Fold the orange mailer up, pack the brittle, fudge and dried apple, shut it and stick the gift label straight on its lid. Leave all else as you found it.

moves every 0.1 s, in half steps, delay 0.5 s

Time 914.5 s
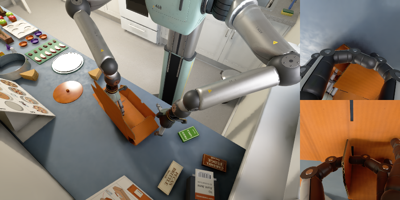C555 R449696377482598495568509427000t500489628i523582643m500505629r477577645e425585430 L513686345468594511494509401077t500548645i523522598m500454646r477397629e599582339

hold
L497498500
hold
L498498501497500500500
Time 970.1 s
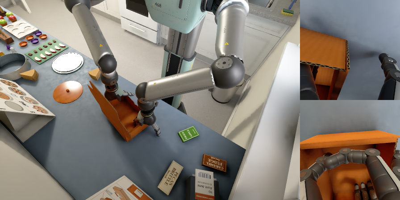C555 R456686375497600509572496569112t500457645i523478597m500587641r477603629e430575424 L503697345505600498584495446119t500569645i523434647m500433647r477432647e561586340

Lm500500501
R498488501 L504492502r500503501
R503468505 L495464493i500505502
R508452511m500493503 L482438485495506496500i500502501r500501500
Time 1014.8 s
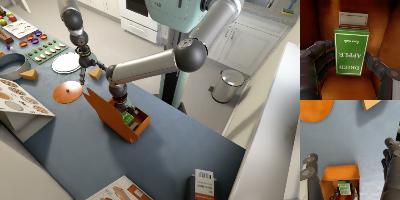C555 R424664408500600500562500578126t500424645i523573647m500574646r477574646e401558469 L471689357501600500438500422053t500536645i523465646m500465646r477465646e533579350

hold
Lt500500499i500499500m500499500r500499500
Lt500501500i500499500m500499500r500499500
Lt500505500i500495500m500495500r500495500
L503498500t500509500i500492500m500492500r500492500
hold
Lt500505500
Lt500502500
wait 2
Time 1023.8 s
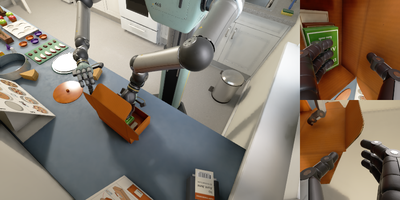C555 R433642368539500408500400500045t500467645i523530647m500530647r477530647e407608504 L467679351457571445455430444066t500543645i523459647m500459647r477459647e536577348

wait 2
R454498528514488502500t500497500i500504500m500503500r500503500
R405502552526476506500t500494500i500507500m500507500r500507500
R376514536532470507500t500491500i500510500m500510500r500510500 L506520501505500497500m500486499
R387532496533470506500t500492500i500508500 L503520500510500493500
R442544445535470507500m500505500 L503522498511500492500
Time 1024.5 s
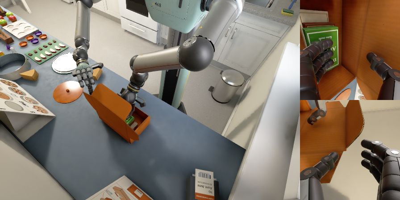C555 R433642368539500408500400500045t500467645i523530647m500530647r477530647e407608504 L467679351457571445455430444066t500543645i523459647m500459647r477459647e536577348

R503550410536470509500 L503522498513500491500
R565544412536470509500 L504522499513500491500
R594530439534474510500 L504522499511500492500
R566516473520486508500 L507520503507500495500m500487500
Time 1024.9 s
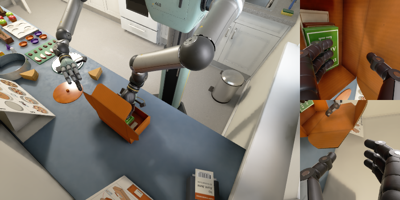C555 R411647374556520419505402480061t500460645i523539647m500539647r477539647e402598499 L467679351459574447454433442067t500543645i523459647m500459646r477459647e537576347

R525504497513498501500e504488478 Li500485500
R508506521531518478500e495502511 L506520505t500500501
R514508534553534457500
R526514533561538452500 Lt500501501r500488500
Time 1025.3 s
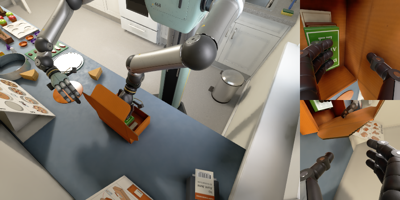C555 R421657358569541441517411458065t500458645i523541647m500541647r477540647e404593468 L466680350464582454450442436067t500542644i523459646m500458646r477459646e538574347

R537514521560536453500 Lm500488501
R549514504550528463500
R556510490535520473500t500498500 Lt500504500
R557504477517510486500 Lt500505500
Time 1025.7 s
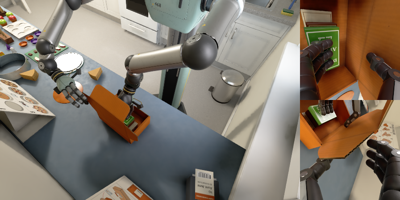C555 R425659361570544443498422438065t500458645i523541647m500541647r477540647e403594470 L466680350465582455449443435065t500541645i523459646m500458646r477459646e538574347

R556500468503502498500 Lt500505500r500489500
R547494459487492509500 Lt500505500
R541490454472484520500 Lt500505500
R532488455467480526500 Lt500505500m500488501
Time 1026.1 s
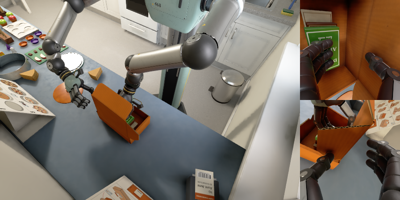C555 R433662363570544444464454419065t500458645i523541647m500541647r477540647e405600473 L466680350465582455449443435064t500540645i523459646m500459646r477459646e538574347

R521488461465480527500e506482464
R512490469467482526500t500501499 Lt500504500
R507492478473484521500
R504494488484490512500 Lr500489501
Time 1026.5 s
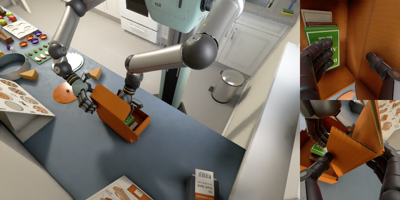C555 R443661355570544444471446421067t500456645i523541647m500541647r477540647e407602467 L466680350465582455449443435066t500542645i523459646m500459646r477459646e538574347

Rt500503500
R502500499 Li500484500
Lm500488501
R500500503503504498500t500504501
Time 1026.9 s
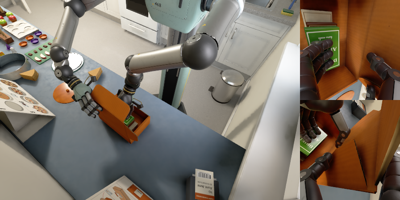C555 R446659348570544444493426433068t500455645i523541647m500541647r477540647e408598461 L466680350465582455449443435067t500543645i523459646m500459646r477459646e538574347

R491508521529518479500
R480516544553532460500
R458516559550532460500t500503500
R442514563538524471500 Lt500502500r500489500
R439508555520512483500t500501500
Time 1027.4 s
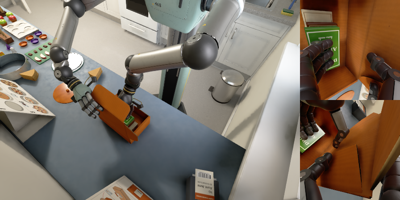C555 R446658347570544444495424435068t500455644i523541647m500541647r477540647e408599461 L466680350465582455449443435067t500543645i523459646m500459647r477459647e538574347

R445504544t500499500 L507516503498500501500t500501500
R448500537t500498500 L509498506492500506500e491498504
R452498539496498505500 L515474507485500510500
R478498555479490532500e479472561 L530450504485500510500t500499500m500491500
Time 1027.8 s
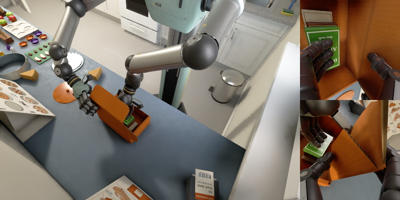C555 R439661357570544443464453419064t500459645i523541647m500541647r477540647e406602471 L466680350465582455449443435068t500544645i523459647m500459647r477459647e538574347

R511496571459482560500 L547432497490500510500i500499500m500502500r500503500
R533494577452476578500 L578440489497496510500i500511500m500509499r500509500
R547496574453474582500 L601460477505488511500t500499500i500513500m500510499r500509500
R561498555460470582500 L602470457521474522500i500510500e642476459
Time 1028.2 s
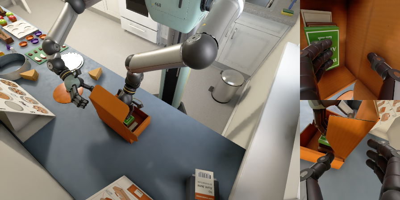C555 R426662367570544443459459418064t500459645i523541647m500541647r477540647e404599477 L467678351463580453450440437073t500544645i523453647m500454648r477453647e537572347

R569502535467468577500 L588468445534460535500e676480469
R572504515472466578500 L578464433545456539500e694476488
R576506503476464581500 L567458426552458542500m500501500e703488511
R574504487482462581500 L550452421557460543500e688514531
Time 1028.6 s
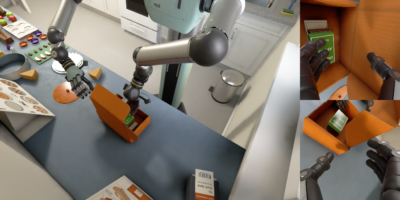C555 R427662382554556438498427432065t500458645i523541647m500541647r477540647e400592501 L479667349459575448456434439072t500543645i523451647m500454647r477455647e552565341

R575506474487458585500 L538450407566460542500e656534541
R570510460491456587500 L524452395574462539500
R565512449496454588500 L506456388581464536500
R551512444504456585500e532508333 L482468398584470529500
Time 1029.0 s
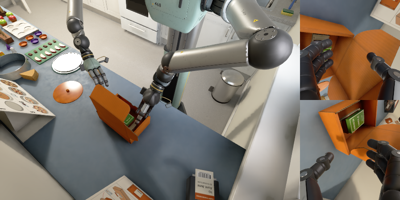C555 R442663388532568434557431457065t500458645i523541647m500541647r477540647e400590504 L497660337454577457493448415068t500543645i523458647m500458647r477458647e592560337

R540512445509458579500e550494328 L460484413583476520500
R531510444513460574500e568488332 L442498436581480514500
R525510436520458577500 L426520471587482509500
R518510431525458578500 L424542510594484505500e359568477
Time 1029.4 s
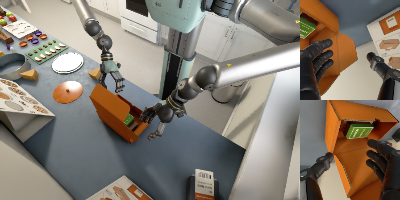C555 R457665381506575434597480487065t500458645i523541647m500541647r477541647e402596481 L504649317440577481530500404067t500543645i523458647m500459647r477458647e615565344

R509512430530458577500e619464360 L439556545598490497500e359584494
R499512432534460572500e627430374 L461556569595498492500
R493506456523476547500e590440419 L480536555561500493500
R495498486508494519500e541474468 L494510526523500498500
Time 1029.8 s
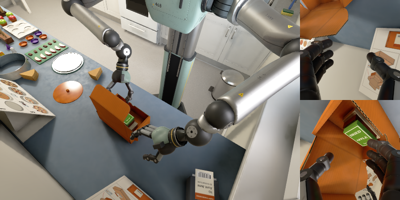C555 R466668368482577438590537520065t500458645i523541647m500541647r477541647e415594444 L494647299430569517542560431067t500543645i523458647m500459647r477458647e595571337

hold
R497498507
hold
hold
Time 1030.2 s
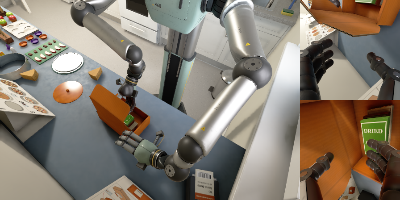C555 R467671352459574446549568555065t500458645i523541647m500541647r477541647e438583419 L482658309430546554548587488067t500543645i523458647m500459647r477458647e571588338

R500500503 L498500501
R499500506
hold
hold
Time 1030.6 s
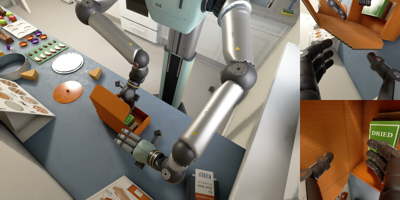C555 R467671352457573447546568557065t500458645i523541647m500541647r477541647e439582418 L482658311430544556548587492067t500543645i523458647m500459647r477458647e570588338

hold
hold
R500510503502500499500
R498520504503500498500 L499498506
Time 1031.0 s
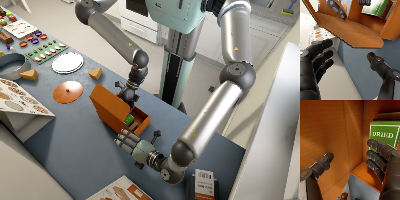C555 R466671352457573447546568557065t500458645i523541647m500541647r477541647e439582419 L482659310430544556548587492067t500543645i523458647m500459647r477458647e570588339

R497524507503500498500 L499498508
R496526505505498497500 L499496513504496495500
R494532502511500492500 L515500518528482478500
R494534499517500486500 L529506524553466458500
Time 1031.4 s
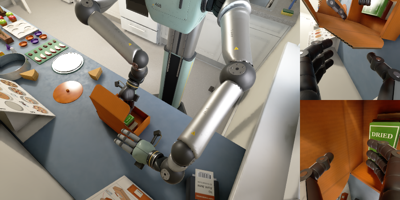C555 R466672352457574447547568557065t500458645i523541647m500541647r477541647e439583419 L482658310430544556548587491067t500543645i523458647m500459647r477458647e570588339

R497522500512500489500 L526512533561462452500
R498514501r500504501 L514514541560464453500
Rt500498500i500505501m500505501r500506501 L495514548548472464500
Rt500497500i500506501m500507501r500508501 L477510551533480474500
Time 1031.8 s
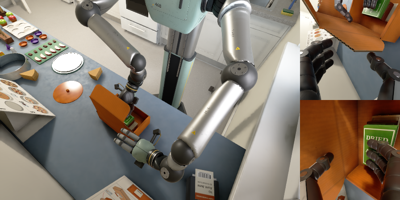C555 R465679352460578452549563561065t500458645i523541647m500541647r477541647e438585420 L483658312430544556554584502067t500543645i523458647m500459647r477458647e572588338

Ri500508501m500508501r500509501 L463504548518490485500
Rm500509501r500510501 L455498544505498497500
Rt500496500i500509501m500510501r500511501 L449494536488508511500
Ri500510501m500511501r500512501 L446488528473516521500
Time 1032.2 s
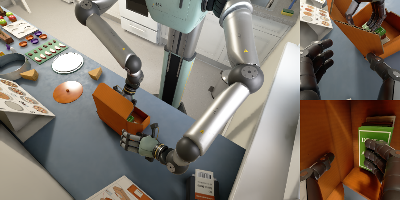C555 R465680352464582456552557564059t500459645i523536646m500536646r477536646e437585421 L486662320429544556570552548066t500542645i523458647m500459647r477458647e579593339

Ri500510501m500511501r500512501 L451486520465520527500
Rt500497500i500511501m500511501r500513501 L458488513466520529500
Rt500497500m500511501r500513501 L467490506470520526500
Ri500511501m500512501r500513501 L476490500473516521500i500501500
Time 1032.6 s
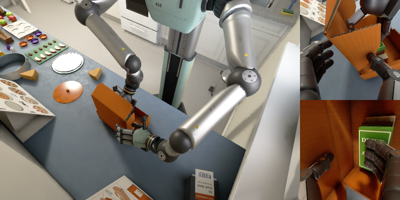C555 R465680352464582456552557564060t500459645i523537646m500537646r477536646e437585421 L477662328430544556571547552066t500543645i523458647m500459647r477458647e578597340

Rm500512501r500514501 L486494498482508513500t500498500
Ri500511500 L494496502t500498500
Ri500512500m500512500r500514500 Lt500493500i500503500m500503500r500503500
Rt500498500m500513500r500515500 Lt500488499i500505499m500506499r500505499
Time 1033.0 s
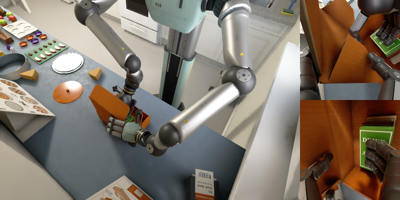C555 R465680352464582456552557564063t500457645i523539646m500538646r477538646e437585421 L469660331430544556566570527068t500544645i523458647m500459647r477458647e573595340

Rt500500501i500503501m500504501r500505501 L501502502505498497500t500481498i500508499m500509499r500508499
Rt500505500i500496500m500497500r500497500 L522508497528482478500t500471494i500514498m500513498r500513498
R502512506497500502500i500495500m500495500r500495500 L548514488552468459500t500472493i500517498m500511499r500512498e521508502
R502490506490500507500i500495500m500495500r500495500 L569516473551468461500t500484496m500509499r500509499
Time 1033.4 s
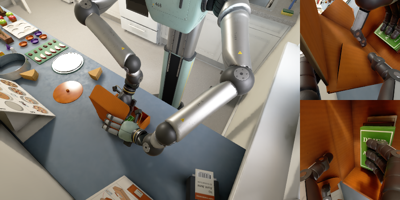C555 R465680352464582456552557564065t500457645i523540647m500539647r477539647e437585421 L467659331430544556563576519068t500545645i523459647m500459647r477459647e572595340

R500464507485500513500t500505500i500496501m500496501r500496501 L577514460538476471500t500494499i500511499m500509499r500509499
R496438525486500512500t500505500i500495500m500495500r500495500e493470497 L568506457518488485500t500502502i500507500m500505500r500505500
R489428550488502504500t500505500i500495500m500495500r500495500e481436501 L554498459t500514504i500491502m500490502r500491502
R489454589486512473500t500505500i500495500m500495500r500495500e434438539 L548496464t500513504i500493502m500492502r500493502
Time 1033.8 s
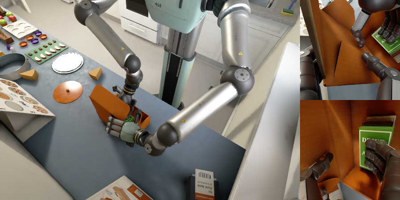C555 R465681352465582456552557564058t500459645i523535646m500535646r477535646e437585421 L472661330430544556570559541034t500523642i523469645m500472645r477471645e575596340

R495482618487524443500t500505500i500495500m500495500r500495500 L543494464498502501500t500513503i500491501m500491502r500491502
R482498620491528435500t500505500i500495500m500495500r500495500 L527470476481514511500t500511501i500493500m500492500r500492500
R462502598494526443500t500505500i500495500m500495500r500495500 L506440491459528522500t500510501i500492500m500492500r500492500
R448504586496528446500t500505500i500495500m500495500r500495500 L499426496449534529500t500507500
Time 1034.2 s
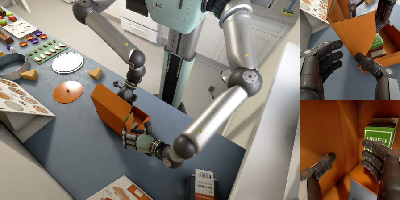C555 R465670357460576449548565558048t500464645i523530647m500530647r477530647e435578421 L486663319429544556571540558027t500521642i523476646m500477645r477476645e579594339

R432506570498530445500t500505500i500495500m500495500r500495500e416510694 L492422503445538534500
R416508557500532444500t500505500i500495500m500495500r500495500e442504692 L484420509444540535500
R394512533503534442500t500505500i500495500m500495500r500495500e469502661 L471420521439544535500
R374522506508538438500t500505500i500495500m500495500r500495500e488506609 L456420531436550538500
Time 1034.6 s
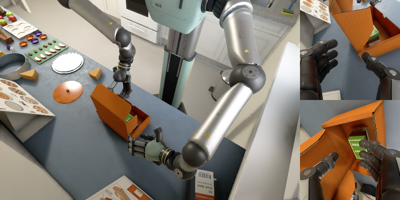C555 R460668379483583447580543541037t500469645i523524647m500524647r477524647e410576447 L492657313431546556572554544053t500535645i523465647m500465647r477465647e579587338

R373528469511540439500t500505500i500495500m500495500r500495500e499508533 L442432539437554539500
R383532438515540438500t500505500i500495500m500495500r500495500 L429446545438558541500
R411534416518538443500t500505500i500495500m500495500r500495500 L429464548442556539500
R444534407522534448500t500505500i500496500m500496500 L433476547447552535500
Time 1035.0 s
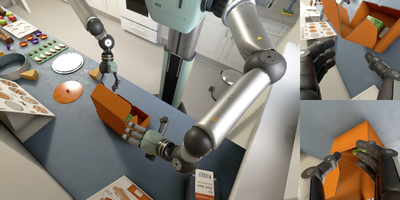C555 R443670392505586449598505519026t500475645i523519647m500519647r477518647e398578485 L489640315435553555559580492059t500539645i523462647m500463647r477463647e584573336

R468532403523532452500t500505500i500497500e537532369 L436484548449550536500
R498528406524532458500t500505500e550526362 L436494545453550533500
R519526406526530460500t500505500e568532357 L436500545454550532500
R548528415530530459500t500506498i500496499m500496499r500496499e586544366 L432508543454552532500
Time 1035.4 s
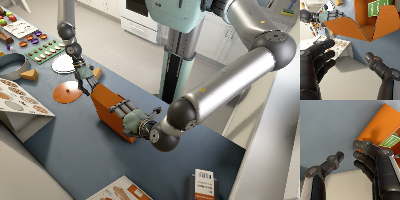C555 R419677381529583452591461488015t500481645i523513647m500513647r477512647e398581482 L474628324442560555520576438059t500539645i523462647m500463647r477463647e577562336

R579526425535532456500t500502500i500499500m500499500r500499500e600556378 L425518543451560535500
R584522448532528463500i500501500 L433518537459554532500
R550512477518516480500m500502500r500502500 L462508522477530519500
R515500497i500501500m500501500r500501500
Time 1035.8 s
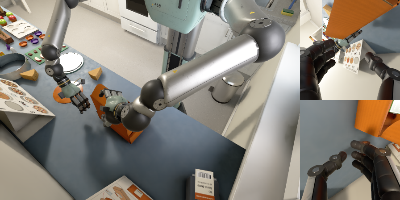C555 R417684360548577458567437460007t500486645i523510647m500510647r477510647e408588454 L459627333447566553475548416059t500539645i523462647m500463647r477463647e565555338

hold
hold
hold
hold
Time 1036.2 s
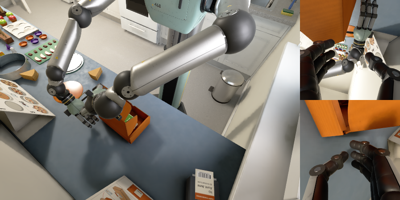C555 R431690347561571464540434436004t500488645i523510647m500509646r477509646e424597435 L446631340452570553438515423059t500539645i523462647m500463647r477463647e550553343

R503498505
R505496507
hold
L502498503
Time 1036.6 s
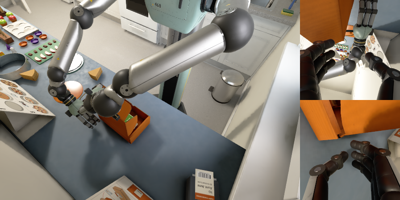C555 R431689347561571464540434436004t500488645i523510647m500510646r477510646e424597435 L446630340451570552438515423059t500539645i523462647m500463647r477463647e550553343

hold
L502500503
R507498507 L514498517
R512498514 L531496534500498500500
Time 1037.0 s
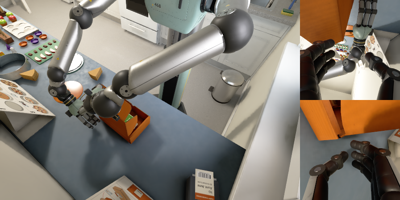C555 R431689348561571464540434437004t500488645i523510647m500510646r477510646e424597436 L446630340451570552438515423059t500539645i523462647m500463647r477463647e550553342

R514498517 L539502541e536486492
R516496516 L537516542
L533524543502500499500
R503500505 L532530541
R502500503 L528532536502500499500
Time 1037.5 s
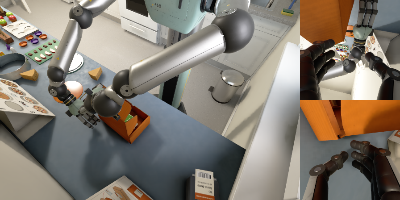C555 R432689348561571464540434437004t500488645i523510647m500510646r477510646e422597437 L448630342451570552439515422059t500539645i523462647m500463647r477463647e554552341

R503498505 L527534532
L527536532502500499500
R503496505 L525538532500500497500
L523550533497502492500e495526496
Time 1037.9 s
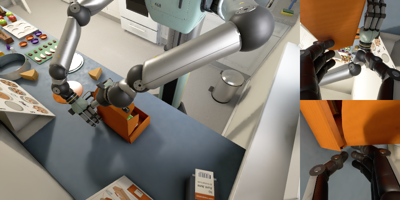C555 R434689350561571464540434437004t500488645i523510647m500510646r477510646e420597439 L455634351451570552439515422059t500539645i523463647m500463647r477463647e561551340

R503498505 L521562529492504486500e476528500
R503498505 L516568526488504484500
L509566520484504484500e462526505
R503498505 L508558514479504488500e463518507
